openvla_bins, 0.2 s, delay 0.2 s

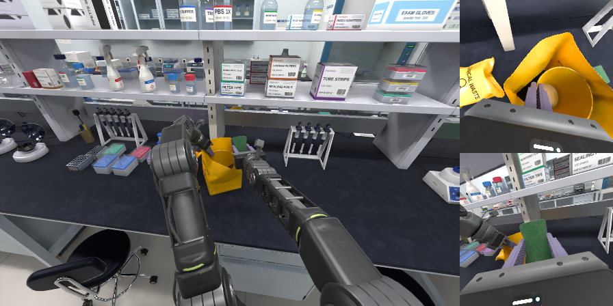R 46 -22 744, -21 -38 90, 98 -12 17, 49. L -101 3 929, 33 45 83, 80 33 -50, 4. Camera 715, 0 -81 -58

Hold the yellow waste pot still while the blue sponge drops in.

128 128 128 129 128 128 111 130 132 122 128 128 128 12
